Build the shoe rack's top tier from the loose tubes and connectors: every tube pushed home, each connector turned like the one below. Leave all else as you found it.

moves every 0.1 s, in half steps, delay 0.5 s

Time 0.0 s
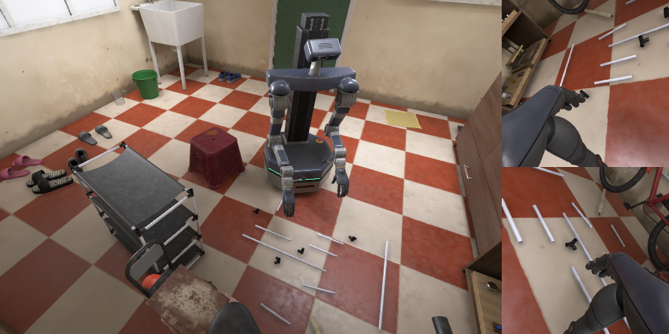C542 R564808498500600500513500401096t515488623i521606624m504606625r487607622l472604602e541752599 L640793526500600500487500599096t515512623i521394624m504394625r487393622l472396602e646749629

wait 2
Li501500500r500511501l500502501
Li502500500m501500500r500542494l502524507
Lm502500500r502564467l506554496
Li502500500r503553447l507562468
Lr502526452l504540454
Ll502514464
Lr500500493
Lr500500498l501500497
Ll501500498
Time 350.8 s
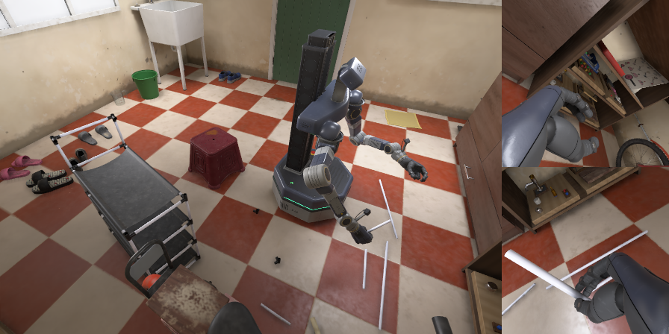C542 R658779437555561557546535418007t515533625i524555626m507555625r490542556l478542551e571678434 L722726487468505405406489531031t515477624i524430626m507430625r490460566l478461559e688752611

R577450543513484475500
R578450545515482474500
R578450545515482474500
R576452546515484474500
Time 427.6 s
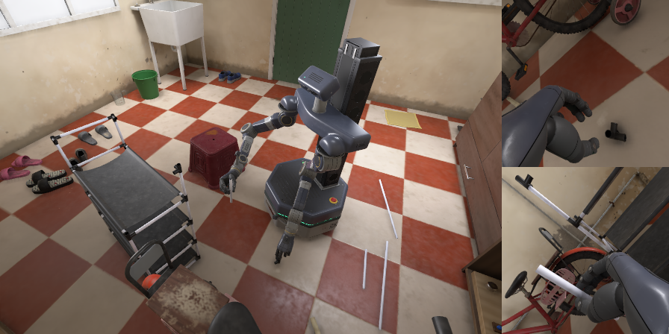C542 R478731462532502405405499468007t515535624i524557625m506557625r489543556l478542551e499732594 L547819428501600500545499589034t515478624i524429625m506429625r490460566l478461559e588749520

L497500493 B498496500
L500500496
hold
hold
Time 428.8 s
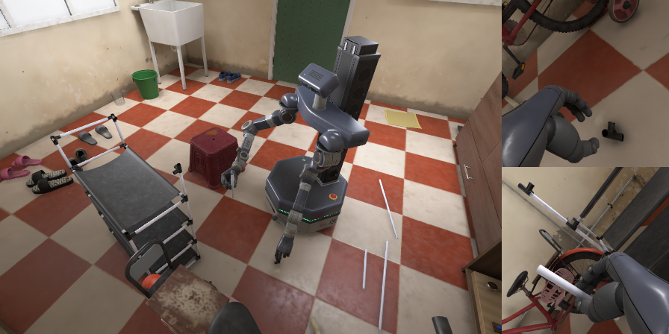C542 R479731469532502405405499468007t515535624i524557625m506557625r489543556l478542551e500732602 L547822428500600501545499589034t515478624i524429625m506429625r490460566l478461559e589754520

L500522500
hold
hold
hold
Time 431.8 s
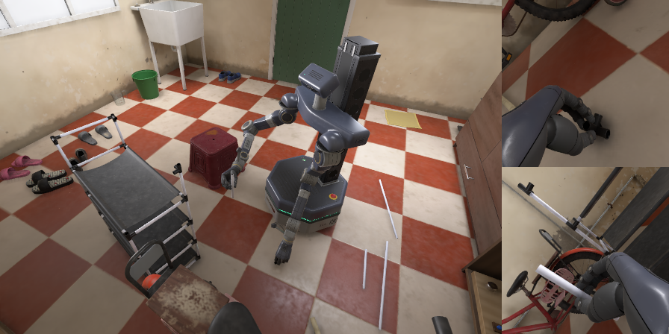C542 R479731469532502405405499468007t515535624i524557625m506557625r489543556l478542551e500732602 L547840428500600500545500590007t515465624i524442626m506444625r490460560l479460555e590756514

Le522506491
Lm499510495r499499499e529506487
Le531506487
Lt504478491i498513495r499499499e529506486
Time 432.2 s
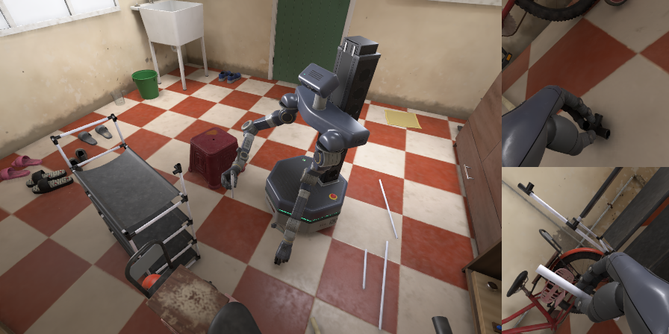C542 R479731469532502405405499468007t515535624i524557625m506557625r489543556l478542551e500732602 L547840428500600500545500590007t515465624i524442626m506444625r490459557l478459552e590756514

Lt504477491e529506486
Le526504485
Li496514495m500510495r500499500e526504485
R498494505 L500494500t504476490i496514494e525502487
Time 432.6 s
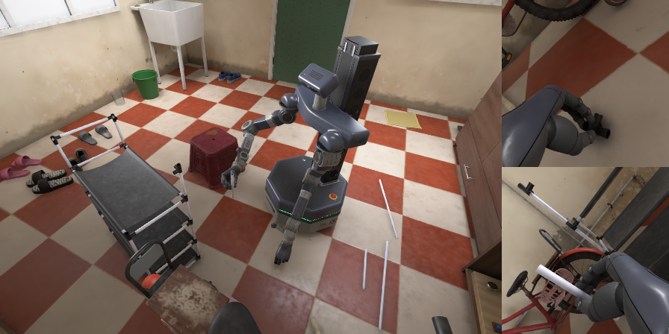C542 R479731469532502405405499468007t515535624i524557625m506557625r489543556l478542551e500732602 L547840428500600500545500590007t515465624i524442625m506444625r490458557l478458551e594757513

R491488515 L500480500e519500494
R483480522 L500462500i497515494
R480478524 L499442503
R482478523 L492426506500502500500
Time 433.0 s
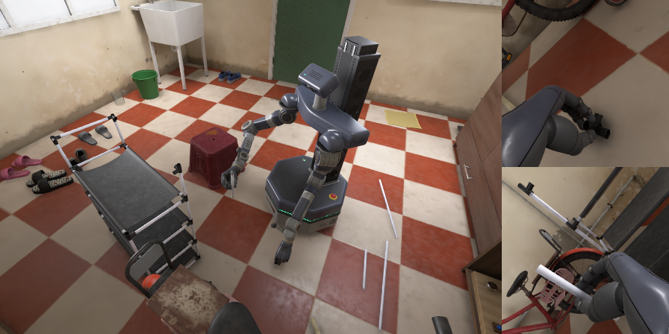C542 R479731469532502405405499468007t515535624i524557625m506557625r489543556l478542551e500732602 L546840428500600500545500590006t515464624i525442625m505444625r490457556l478458551e600758510

R482478525 L481422512499504503500
R482478525 L469422520495510504500
R482480525 L459422526492518506500
R483478522 L451422532491522508500
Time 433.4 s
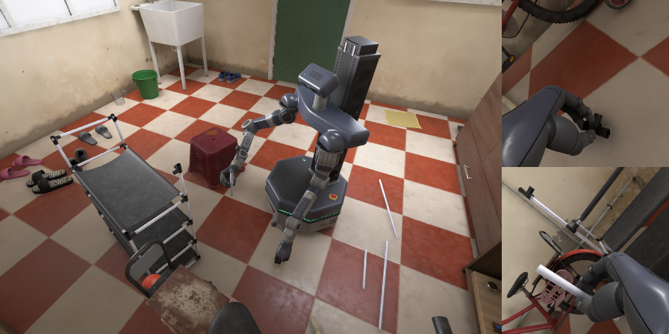C542 R477729472532502405405500468007t515535624i524557625m506557625r489543556l478542551e500730604 L546835428500600500544500590006t515464624i524442626m505444625r490457556l478458551e604758509

R483478522 L442422538491524510500
R483480522 L439422539491524508500
R482480525 L439422539491524508500
R482478525 L438420537491524508500e501508482
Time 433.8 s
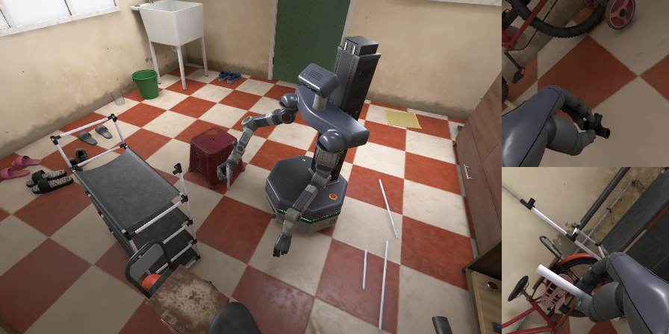C542 R473725477532502405405500468007t515535624i524557625m506557625r489543556l478542551e500728609 L542819430498600498548503588006t515464624i524442626m505444625r490457556l478458551e607756512

R482478523 L436420538491524508500
R482478523 L438422537489524509500
R483480522 L439422539489524511500
R483480522 L439420539491524510500
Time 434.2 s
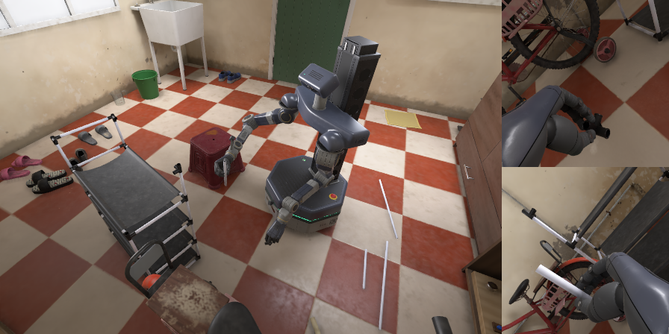C542 R469720482532502405405499468007t515535624i524557625m506557625r489543556l478542551e501726612 L530802438492599491562512578006t515464624i524442626m505444625r490457556l478458551e611756512

R482478523 L439422539491524508500t503477490i496516493
R482478525 L439422539491524508500
R484478524 L440422537491524508500
R483480522 L440420537491524510500
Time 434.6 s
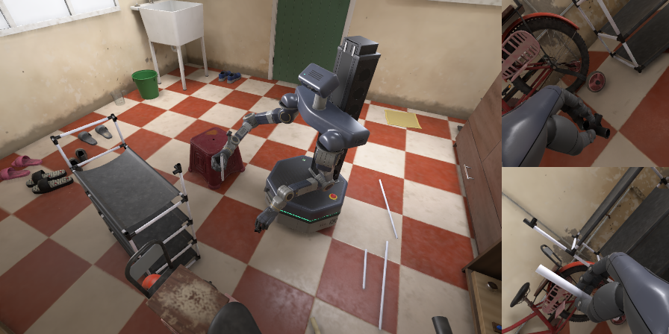C542 R465716487532502405405500468007t515535624i524557625m506557625r489543556l478542551e502724616 L516784446483598485574522564006t515464624i524442626m505444625r490457556l478458551e610758506

R482480523 L439420539491524510500
R484480524e500488511 L439422539489524509500
R484478524e500486511 L440422537489524509500
R482478523 L440420537491524508500
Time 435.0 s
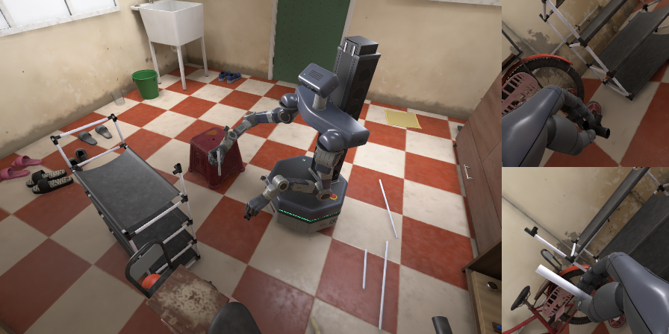C542 R461712493532502405405499468007t515535624i524557625m506557625r489543556l478542551e503723618 L502767454474595482582531547006t515464624i523442626m505444625r490457556l478458551e604763491

R482478523 L438420537491524508500
R483478522 L438420537491524510500e413450444
R484480524 L440420537491524510500e419446454
R484480524 L440422537489524511500e422444466
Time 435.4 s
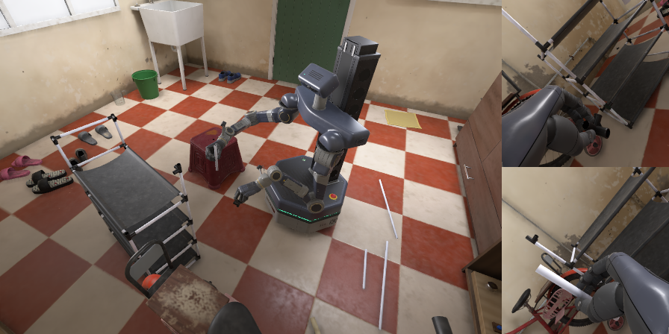C542 R457708497532502405405500468007t515535624i524557625m506557625r489543556l478542551e503721621 L489752461466592480586539532006t515464624i523442626m505444625r490457556l478458551e588762469

R482480523 L440420537489524511500t502477491
R482478523 L440420537491524510500
R484478524 L440420537491524508500
R484478524 L440422537489524509500
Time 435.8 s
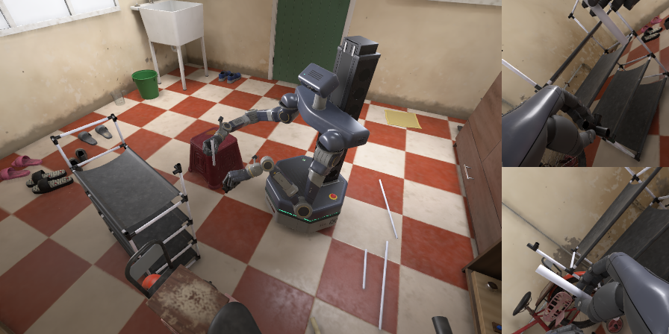C542 R453704502532502405405500468007t515535624i524557625m506557625r489543556l478542551e504720623 L475735470457588480588546512006t515464624i523442626m505444625r490457556l478458551e568753454

R483478522 L440422537489524511500
R487482516 L451436528493518509500
R495490509 L477466512
L496490502499502503500
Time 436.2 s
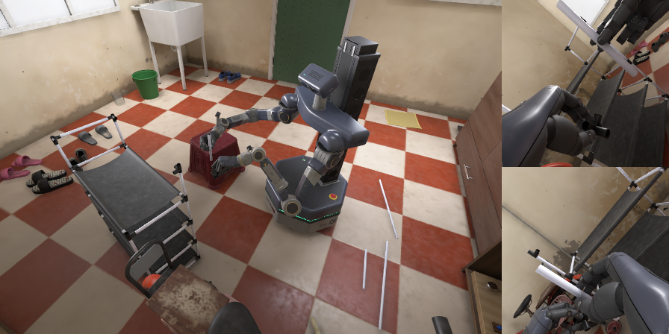C542 R448699508532502405405500468007t515535624i524557625m506557625r489543556l478542551e504718624 L459715479447583483585553490006t514465624i523442626m505444625r490457556l478458551e552740448

hold
hold
hold
hold
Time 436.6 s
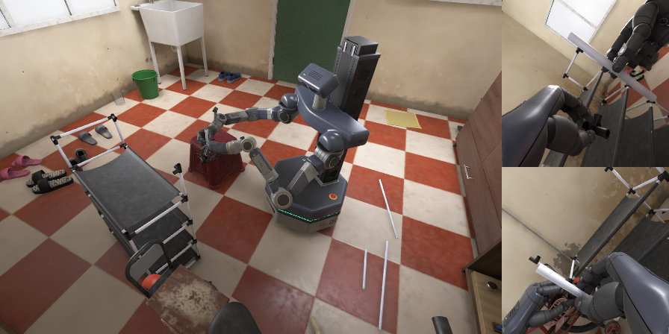C542 R445695513532502405405499468007t515535624i524557625m506557625r489543556l478542551e504717625 L446699486439578486578556473007t514465624i523442625m505444625r490457556l478458551e540726447

L504502498
hold
hold
hold
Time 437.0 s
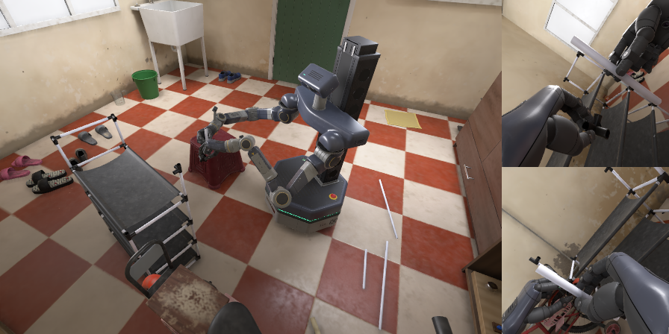C542 R444694513532502405405500468007t515535624i524557625m506557625r489543556l478542551e504717625 L445698487438578486578556472007t514465624i523442625m505444625r490457556l478458551e539725447

L502496499
R502492499e498486501 L502492499e502488495
R502482499e498478501 L502484499e502480495
R502474499e497474499 L502474499e501476497
R502468499e499470498 L503468501e500470500
R502460499e499462498 L502460499e500462500
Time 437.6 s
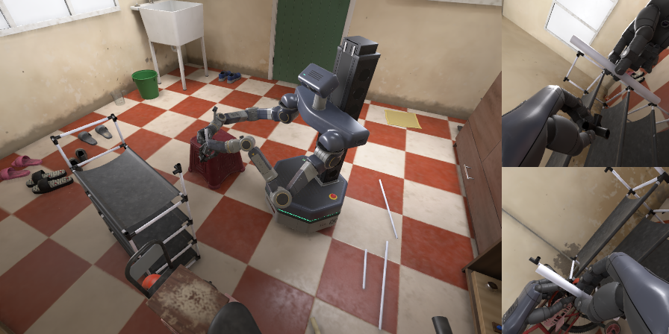C542 R444694513532502405405499468007t515535624i524557625m506557625r489543556l478542551e504717625 L446698487438578486577557472007t514465624i523442625m505444625r490457556l478458551e540726447

R502454499e497458499 L502452499e498456501
R502448499e496452500 L500446500e494452501
R502452499e497456499 L501452502e496456502
R503456501e499460498 L502456499e500460500
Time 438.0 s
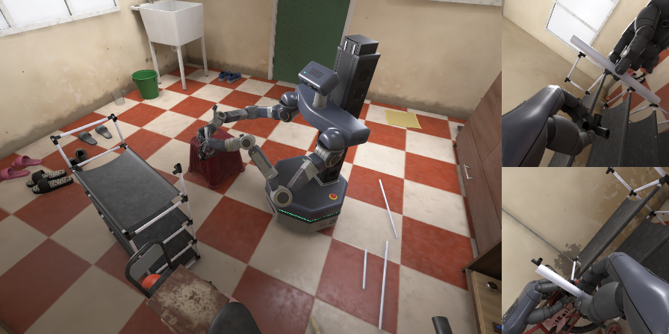C542 R444691513532502405405499468007t515535624i524557625m506557625r489543556l478542551e504713625 L446695486438578486577557472007t514465624i523442625m505444625r490457556l478458551e540722447

R502460499e499464498 L502462499e502464499
R502460499e498462496 L502460499e500464500
R502462499e498462496 L502462499e502464499
R500460500e499460498 L502458499e502460499
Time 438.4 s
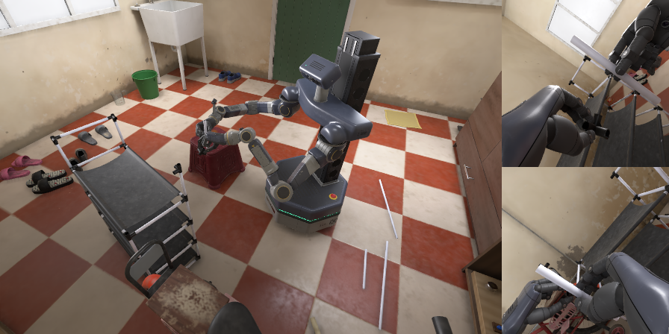C542 R444681513532502405405500468007t515535624i524557625m506557625r489543556l478542551e503703626 L445685487438578486578556472007t514465624i523442625m505444625r490457556l478458551e539713447

R500456500e499460498 L502456499e500458500
R502458499e498460496 L502458499e500460500
R504460498e499462498 L502460499e503462501
R502458499e499460498 L502458499e502460499
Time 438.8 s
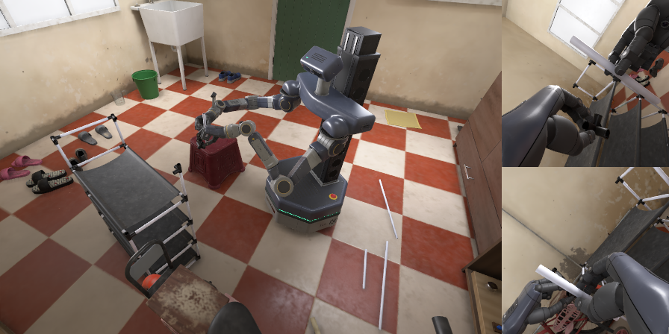C542 R444674513532502405405499468007t515535624i524557625m506557625r489543556l478542551e503694626 L445677487438578486578556472007t514465624i523442625m505444625r490457556l478458551e539704447

R503454501e497458499 L502454499e500458500
R503456501e497460499 L502456499e500460500
R502460499e498462496 L502460499t502477491i498517493m501509496e500462500
R502462499e498462496 L502462499e502462499
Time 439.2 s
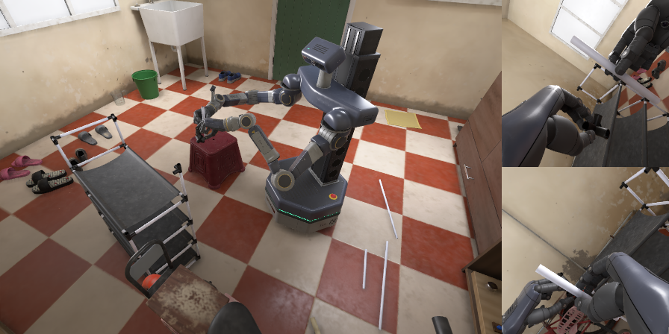C542 R444664513532502405405499468007t515535624i524557625m506557625r489543556l478542551e503685626 L445668487438578486578557472007t514465624i523442625m505444625r490457556l478458551e539695447

R502458499e498460496 L502460499e500460500
R502458499e498460496 L502458499e500462500
R502458499e498460496 L502458499e500462500
R502458499e498460496 L502458499t506476491e500460500
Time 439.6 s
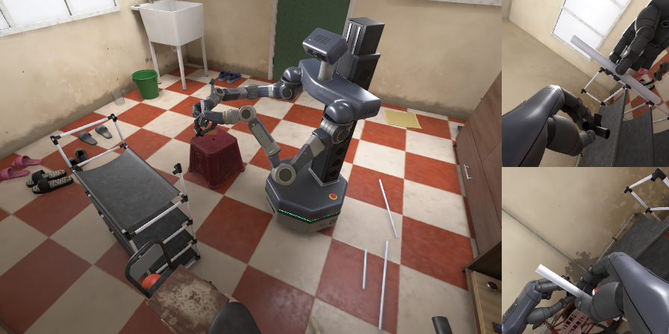C542 R444654513532502405405499468007t515535624i524557625m506557625r489543556l478542551e503676626 L445658487438578486577557472007t514465624i523442625m505444625r490457556l478458551e539686447

R502458499e499460498 L502458499t505483495i496511496m500507497e500460500
R504460498e499462498 L503460501t506484495e500462500
R504458498e499462498 L503460501e500462500
R503458501e499460498 L502458499e500460500
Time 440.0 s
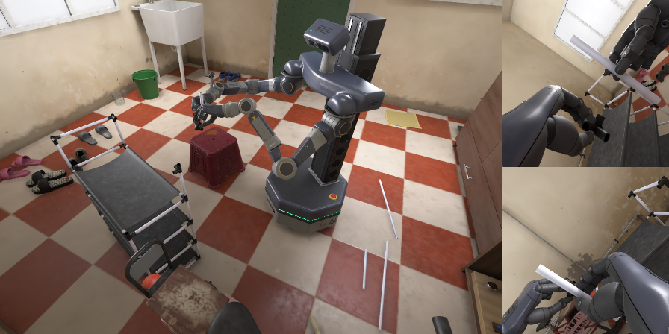C542 R444646513532502405405499468007t515535624i524557625m506557625r489543556l478542551e503667626 L445649486438578486578557472006t512465624i525445625m506443625r490457556l478458551e539677447

R503458501e498460496 L504456498e500460500
R502460499e498462496 L504460498t504482494i497513495e502462499
R502460499e498462496 L502460499e502462499
R502462499e498462496 L502462499t504481493i496513494e503462501
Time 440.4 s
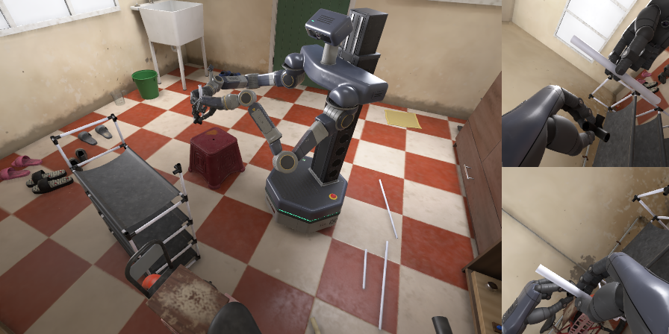C542 R444638513532502405405499468007t515535624i524557625m506557625r489543556l478542551e503659626 L445641486438578486578557472007t513465624i525444625m507443625r490457556l478458551e539668447

R502470499e500468496 L502468499t505480493i496513494m499507496e504468500
R502478499e500478496 L502478499m499508496e504478500
R502486499e498488496 L502488499i497514494e502488499
Re497494497 Lt504479492
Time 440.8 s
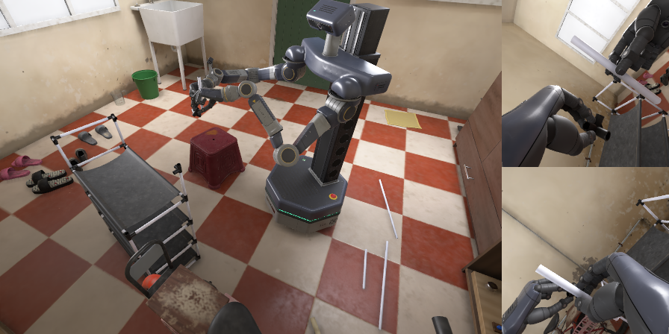C542 R444628513532502405405499468007t515535624i524557625m506557625r489543556l478542551e503650626 L446632487438578486578556472007t514466624i525443626m507444625r490457556l478458551e539659447

Lt504478492i497515494
hold
Lt504477491i496515493m499508496
Li495515493
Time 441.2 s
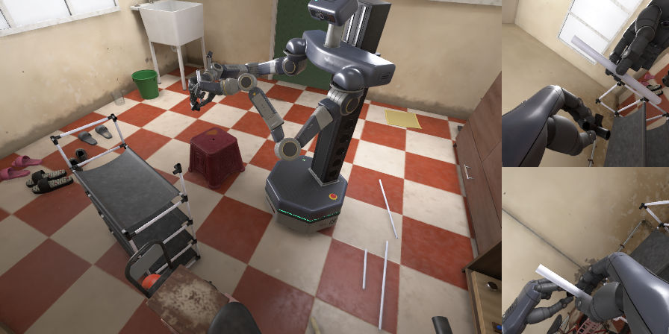C542 R444622513532502405405499468007t515535624i524557625m506557625r489543556l478542551e504643625 L445625486438577486577557472007t515466624i524443625m507444625r490457556l478458551e540652447

Lm499509496
Lt505476491i497516493 B505501503
B513503508
B522504513
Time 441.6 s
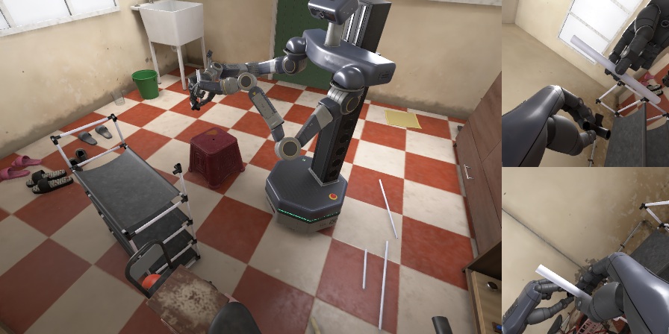C542 R444621513532502405405500468007t515535624i524557625m506557625r489543556l478542551e504642625 L445625486438578486578557472007t515465624i525443625m507444625r490457556l478458551e540652447

Li496517493 B530506517
R501500497 B537508521
B542509525
Lt502476490 B547510528
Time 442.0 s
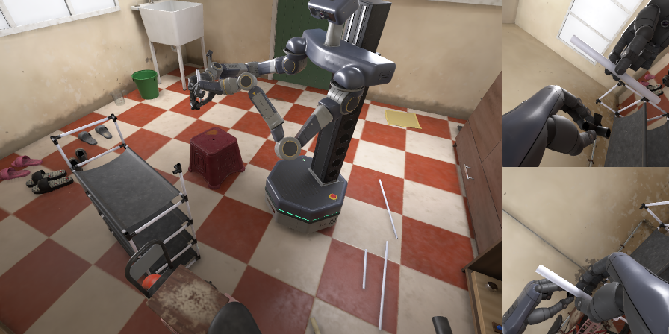C542 R444621513532502405405499468007t515535624i524557625m506557625r489543556l478542551e503642625 L445625486438578486578557472007t515465624i523442625m506445625r490457556l478458551e539652446

B552511531
B555512533
B558513534
Lt500476490m500507496 B559514535
